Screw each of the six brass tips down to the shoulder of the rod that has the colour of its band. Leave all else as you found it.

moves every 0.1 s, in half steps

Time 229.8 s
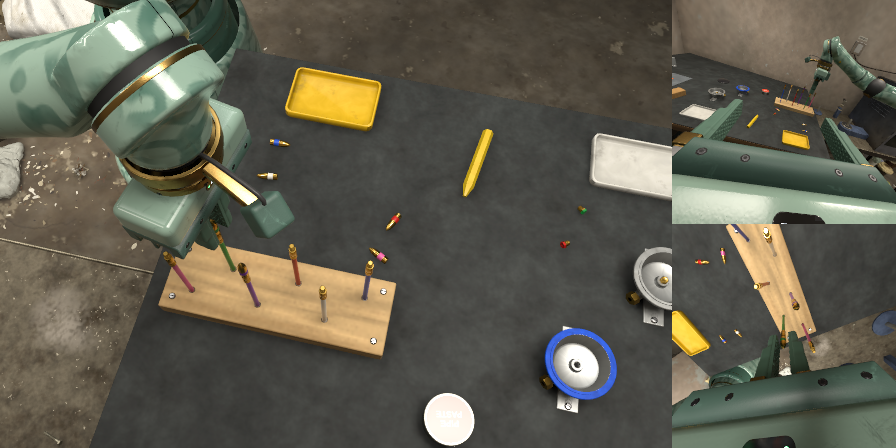C567 R474626301500600500460500408014e409594322 L539596400480509402402495520110e538626516

hold
R500498500500508500495
R500498500500550498500
R500498502500596498496
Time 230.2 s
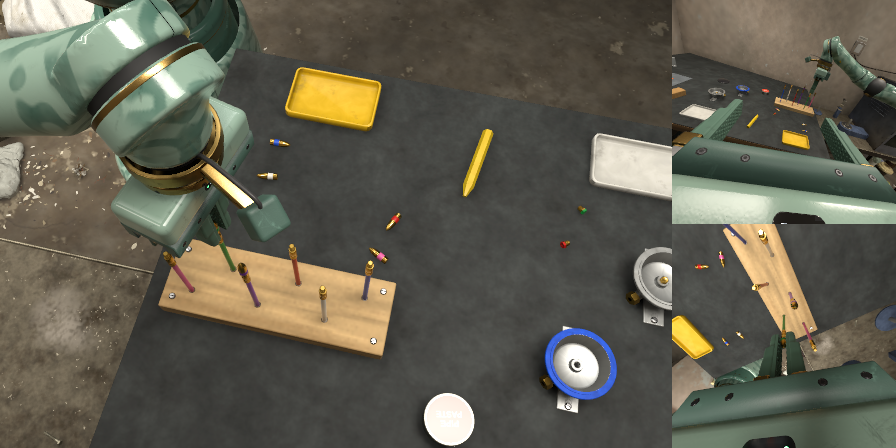C567 R475626301500600500448500414008e409593321 L539596400480509402402495520110e538626516

R498498500500620500497
R498498500502624500500
R498498500500624500500
R498498500500622500500
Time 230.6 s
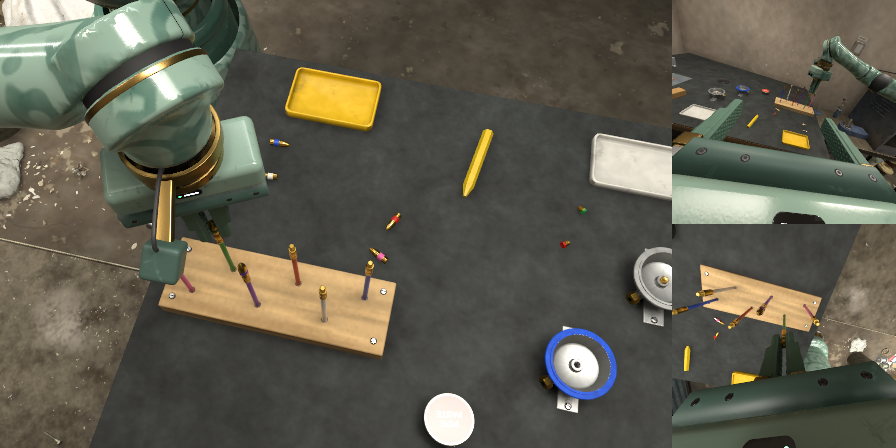C567 R475626301500600500401500485007e407586321 L539596400480509402402495520110e538626516

R498498500500624500500
R498498500502626500500
R498498500502622498500
R498498500500622500500
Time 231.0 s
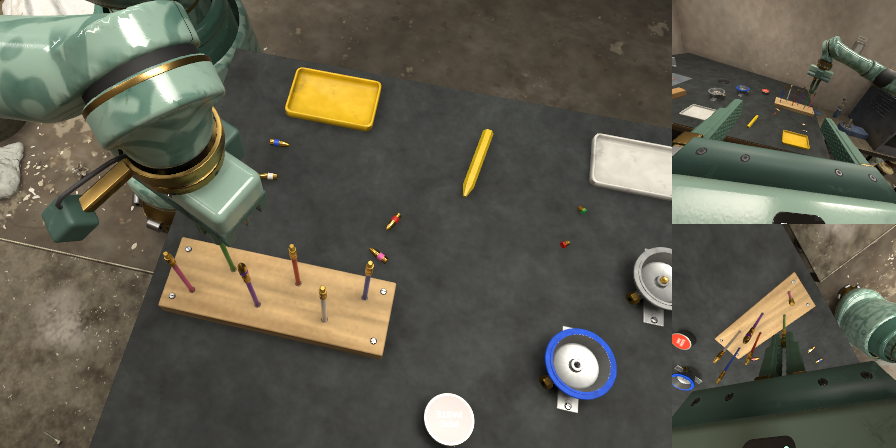C567 R475626301500600500426500568007e406580322 L539596400480509402402495520110e538626516

R498498500500624500500
R498498500500622500500
R498500500500622500500
R498500500502622500500
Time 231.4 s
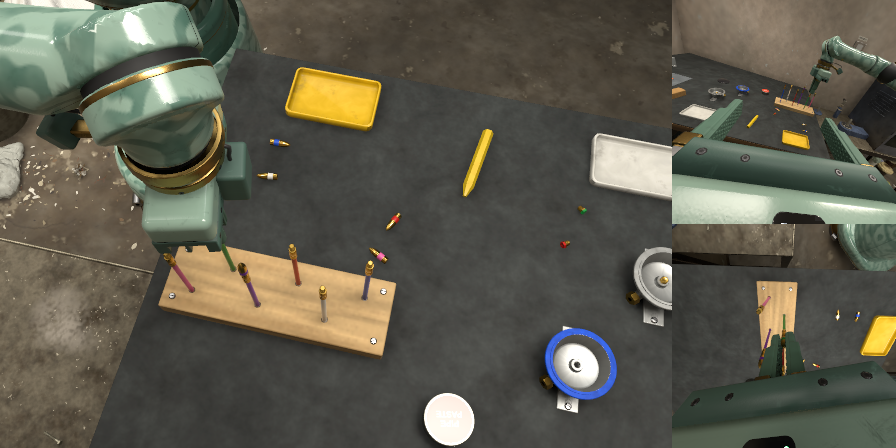C567 R475626301500600500507500600007e406573323 L539596400480509402402495520110e538626516

R498500500502622498500e503462510
R498500500500624498500
R498500500500624500500
R498500500502624500500
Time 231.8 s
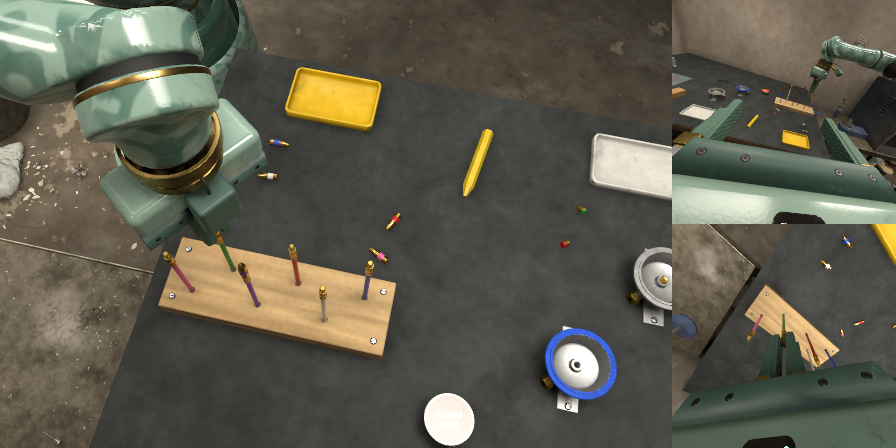C567 R475626301500600500582500557007e406566325 L539596400480509402402495520110e538626516

R498500500502624500500e504484506
R498500500500624500500e500496500
R498500500500624500500e498502498
R498500500500624498500
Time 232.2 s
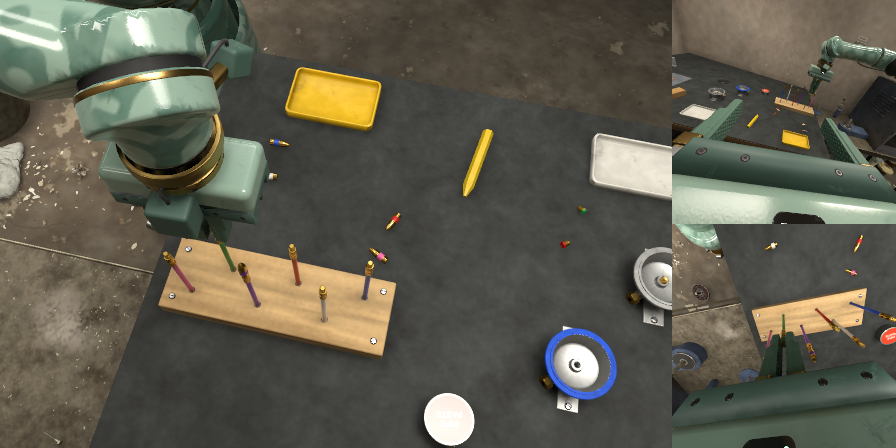C567 R475626301500600500598500483007e407564326 L539596400480509402402495520110e538626516

R498500500502624498500
R498500500502616500500
R498500500500576500500
hold
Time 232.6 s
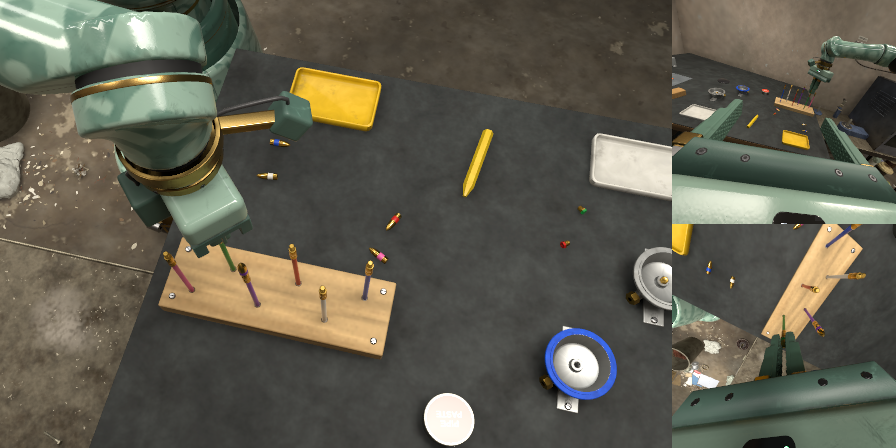C567 R474626301500600500549500413007e408560328 L539596400480509402402495520110e538626516

hold
hold
R500500500500450500507
R500500500500400502500
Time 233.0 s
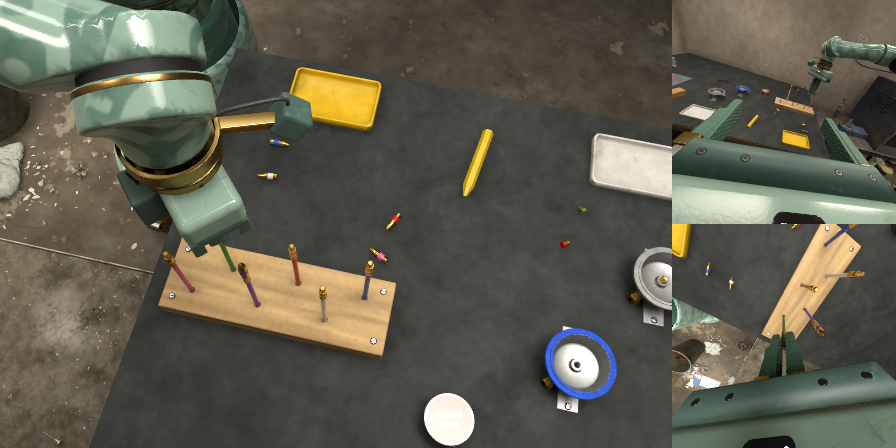C567 R474626301500600500558500419007e407561328 L539596400480509402402495520110e538626516

R500500500498378500500
R498500500498374500500
R498500500498374500500
R500498500500374502500
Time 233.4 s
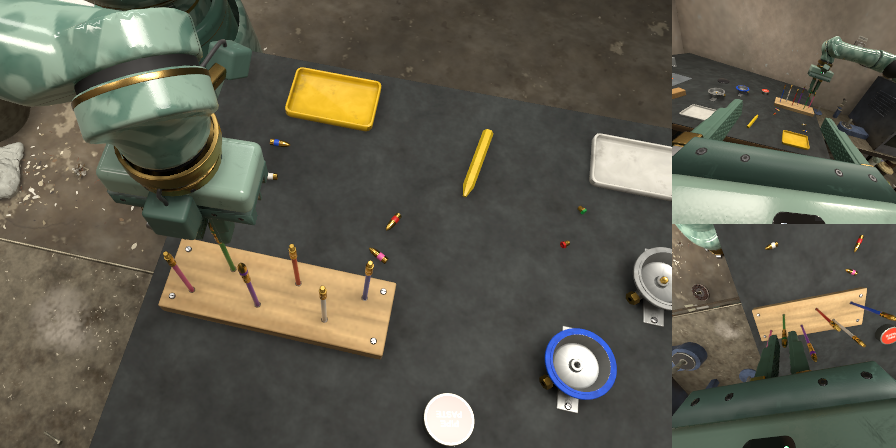C567 R474626301500600500600500494014e405568324 L539596400480509402402495520110e538626516

R500498502500376502500
R500500502500376500500
R500500502498374500500
R500500500498376500500
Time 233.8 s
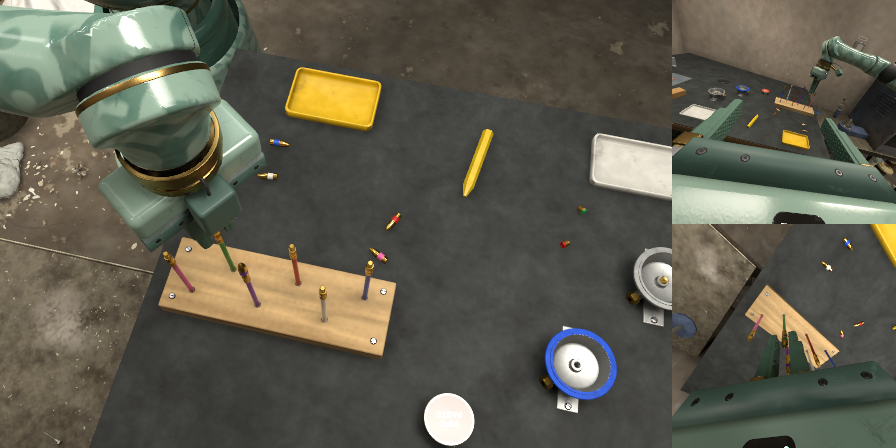C567 R474626301500600500566500575014e405575322 L539596400480509402402495520110e538626516

R500498500498376502500
R498500500500378502500
R500500502500378502500
R500500502498376500500
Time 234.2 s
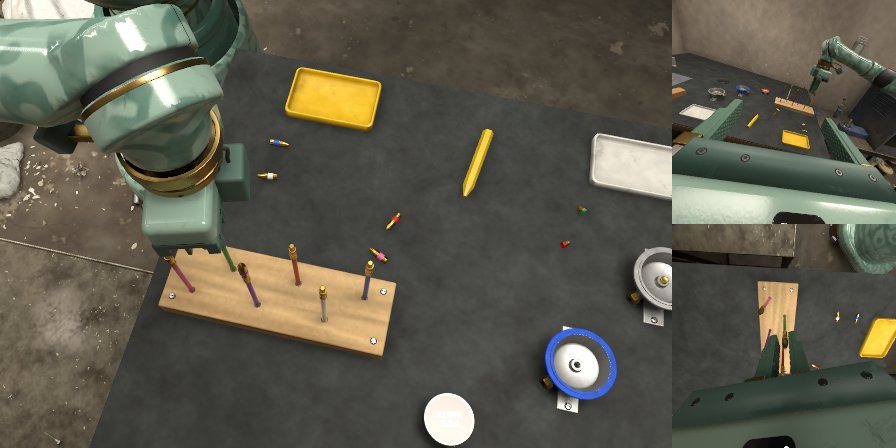C567 R474626301500600501483499599014e406582321 L539596400480509402402495520110e538626516

R500498502498378500500
R498500500498378502500
R500500502498376502500
R500500502500376500500
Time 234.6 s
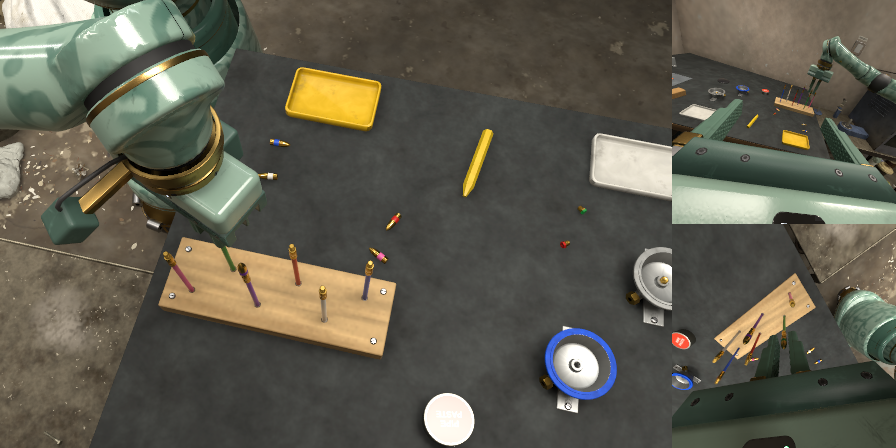C567 R474626301500600500412500548014e407588321 L539596400480509402402495520110e538626516

R498498500500376500500
R498500500498378500500
R500500500498376500500e508520502
R500500502498376502500e504508502
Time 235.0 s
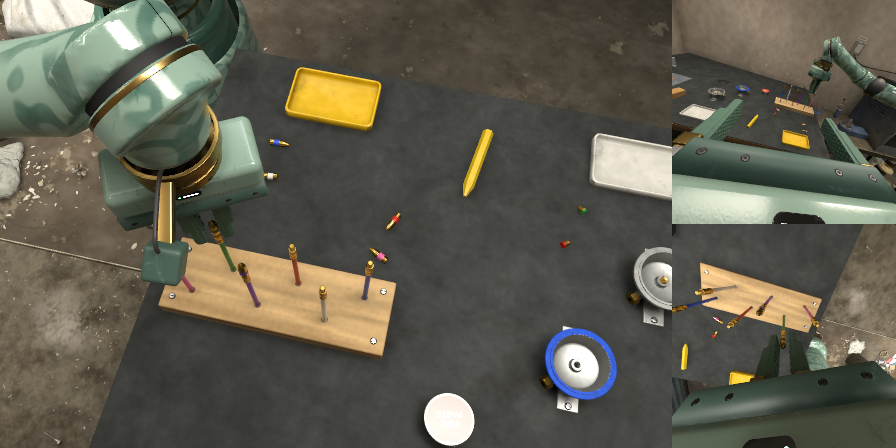C567 R474626301500600500408500461014e409594321 L539596400480509402402495520110e538626516

R500498502498376502500e502504502
R500500502498384500500e502504500
R500498500500426500500
R498498500
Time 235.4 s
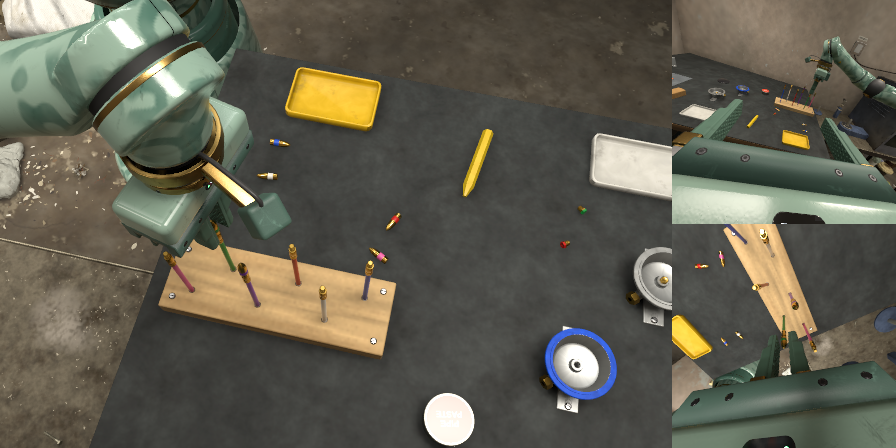C567 R475626301500600500460500409014e409594322 L539596400480509402402495520110e538626516

R498498500500496500500
hold
R500498500500508500495
R500500502500550500500
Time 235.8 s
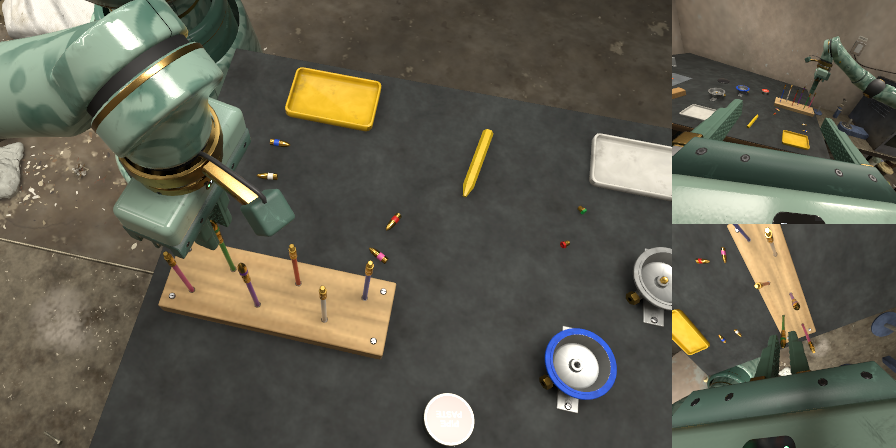C567 R474626301500600500461500408014e409594322 L539596400480509402402495520110e538626516

R498498500500596500497
R498498500500620498500
R498498500500624498500
R498498500502626500500
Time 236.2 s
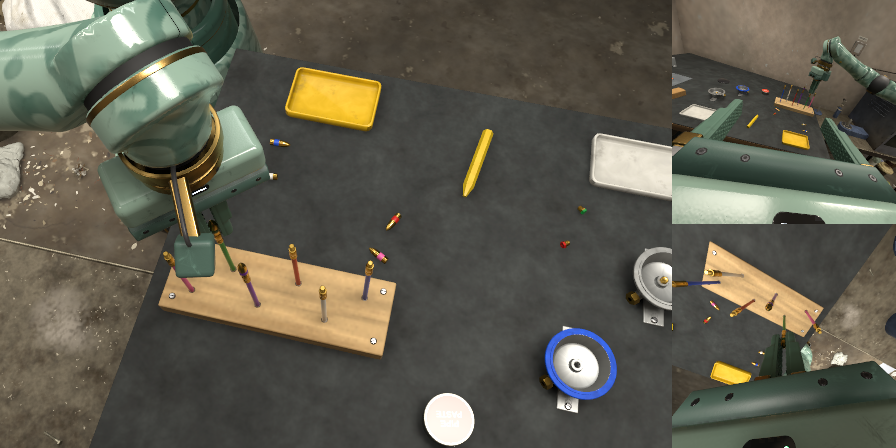C567 R475626301501600500407500462007e407589321 L539596400480509402402495520110e538626516

R498498500502624500500
R498498500500624500500
R498498500500624500500
R498498500502624498500
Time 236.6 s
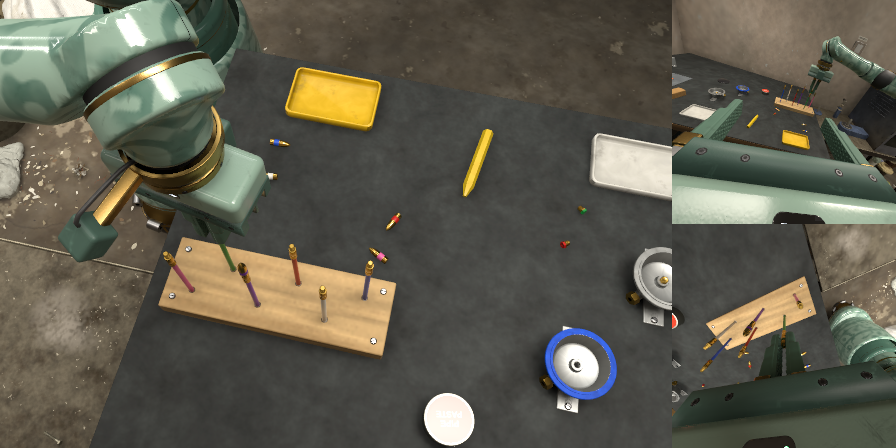C567 R475626301500600500408500539007e406582321 L539596400480509402402495520110e538626516

R498498500500624498500
R498498500500624500500
R498498500502622500500
R498498500502622500500
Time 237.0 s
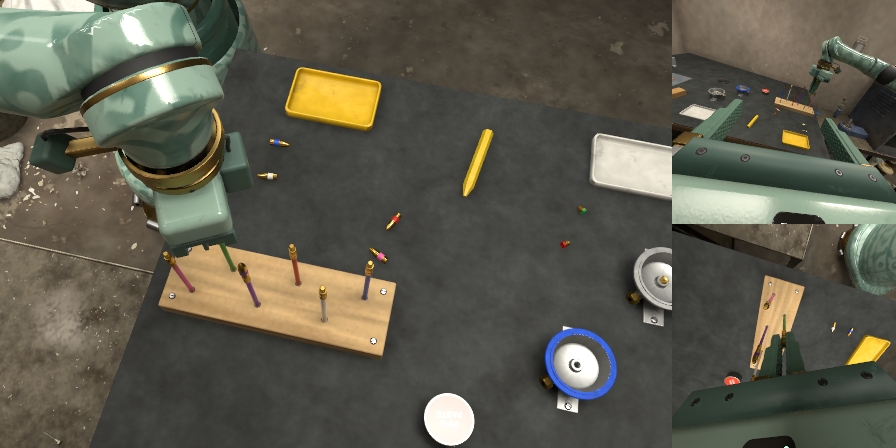C567 R475626301500600500484500599007e405576322 L539596400480509402402495520110e538626516

R498498500500624500500
R498498500500626500500
R498500500500624498500
R498500500500624498500
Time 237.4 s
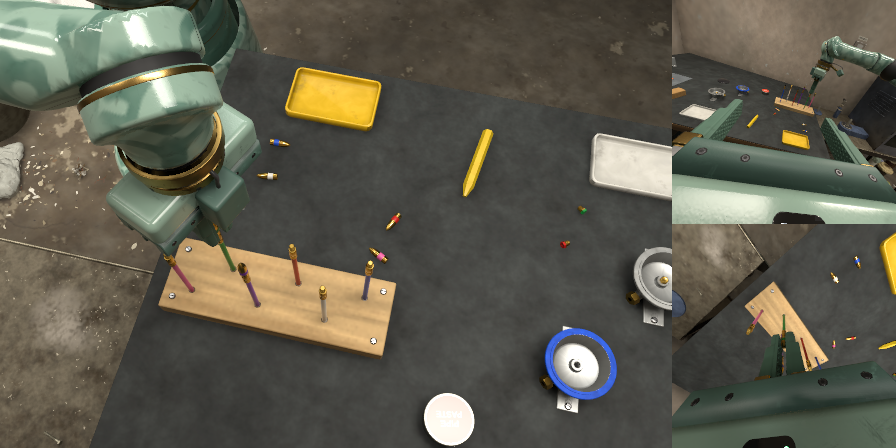C567 R475626301500600500567500574007e406570324 L539596400480509402402495520110e538626516

R498500500502624500500e505462514
R498500500502624500500e507472512
R498500500500624500500e502490506
R498500500500622500500e498502500
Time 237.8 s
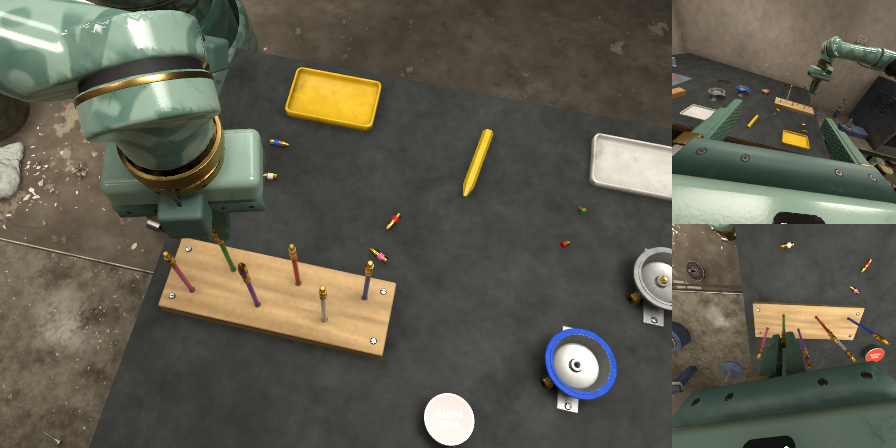C567 R475626301500600500600500494007e407565326 L539596400480509402402495520110e538626516

R498500500500624500500e500498500
R498500500502622498500
R498500500500616498500
R498500500500574500500
